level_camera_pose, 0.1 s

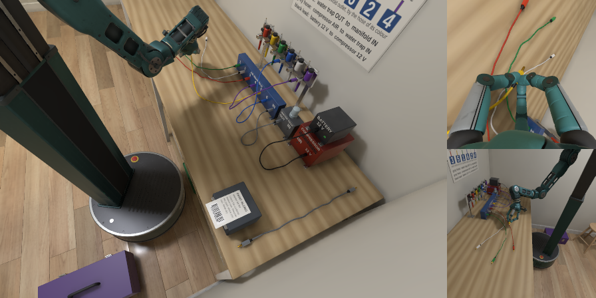R -114 578 930, -1 73 69, 72 -47 51, 0, tips 0 -11 149, 0 0 145, -10 6 150. Base. Camera 1432, 8 84 54, 100 -9 0
R472645483499573569572453551000t500500500i500500500m500500500 B500500500

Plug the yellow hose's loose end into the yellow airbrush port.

R480641480514573567578450537016t500520488i483490485m527484478
